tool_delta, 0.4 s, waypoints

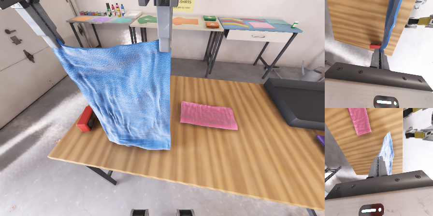R 6 89 246, 3 99 16, -16 17 -97, 3. L -233 97 284, 3 99 17, -16 17 -97, 3. Base. Head 0 48. Camera 519, 0 74 67, 100 0 0

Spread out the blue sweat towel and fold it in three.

R501473529505500500497 L500473529506500500498 B500500500
